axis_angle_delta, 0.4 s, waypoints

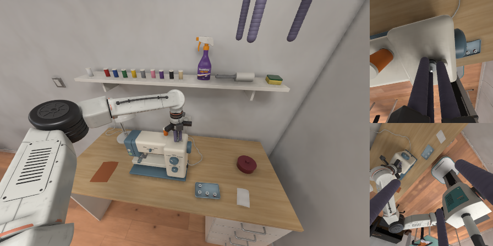R 501 -106 793, 0 0 -100, 0 -100 0, 116. L 650 130 307, 1 0 -100, 0 -100 0, 18. Camera 140 13 795, 80 12 -59, 14 -99 0

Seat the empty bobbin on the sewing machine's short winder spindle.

right position: 0.2 0.0 -0.1; rotation: -0.16 0.95 0.28 0.1
left position: 0.0 0.0 0.0; rotation: 0.22 0.87 -0.44 0.4; gripper: 3.3
